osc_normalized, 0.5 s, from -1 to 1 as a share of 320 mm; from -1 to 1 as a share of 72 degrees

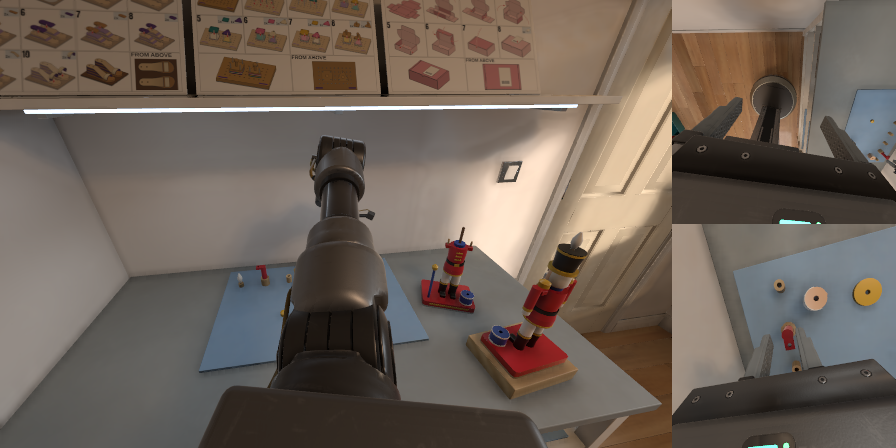R 50 -875 114, -30 -8 -95, -25 97 0, 33. L 456 -24 504, 0 0 -100, 0 -100 0, 110. Base. Head -85 28. Camera 58 -92 637, 8 -88 -47, -100 -9 0

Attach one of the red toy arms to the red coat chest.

[-0.014, 0.008, -0.082, 0.000, 0.000, -0.007, 0.41, 0.000, 0.000, 0.000, 0.000, 0.000, 0.000, -1.00, 0.000, 0.000, 0.000, 0.000, 0.000]
